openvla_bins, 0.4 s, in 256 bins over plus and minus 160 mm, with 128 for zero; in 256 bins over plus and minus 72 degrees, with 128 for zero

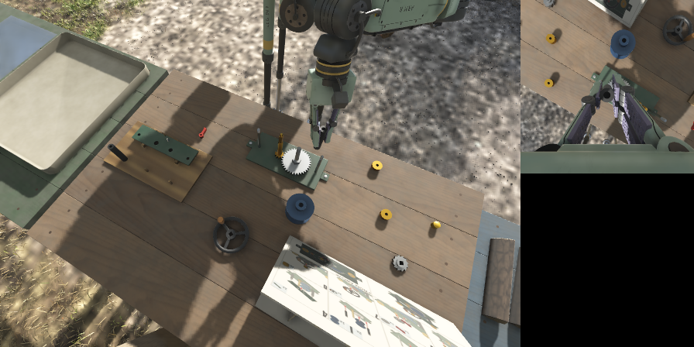R 144 -90 576, 4 72 70, -100 5 0, 16. Base. Camera 1496, -2 -41 -91

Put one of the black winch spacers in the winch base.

139 133 140 128 127 126 1 128 128 128
